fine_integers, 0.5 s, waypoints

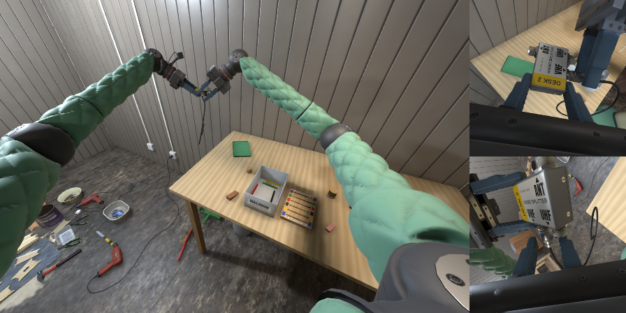R 915 -192 455, 19 75 -63, -15 -61 -77, 32. L 978 -175 455, -19 -75 -63, -97 24 0, 50. Camera 148 -37 686, 74 -30 -60, -37 -93 0
91497,-19178,45461,-22426,2718,-1309,3206,97836,-17456,45543,14505,-18504,6857,4964

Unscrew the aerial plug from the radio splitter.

91550,-19258,45089,-18373,2220,-1638,3206,97792,-17633,44447,12033,-15363,9066,3963
